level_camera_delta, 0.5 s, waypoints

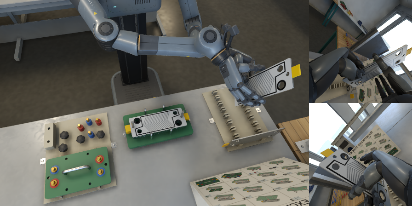R 346 490 368, 96 24 -16, -22 25 -94, 96, tips 17 -13 122, 29 106 123, 6 107 125, -18 107 121. L 342 537 427, 3 11 -99, -98 -21 -5, 0, tips 17 -39 123, 24 -53 125, 6 -53 123, -14 -43 56. Base. Camera 803, 1 86 52, 100 -2 0

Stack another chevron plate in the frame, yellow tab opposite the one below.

R513502501500501499500t500500500i500499500m500500500r500500500 L500499500500500500500t505472487i499517493m500511494r500500500 B500500500
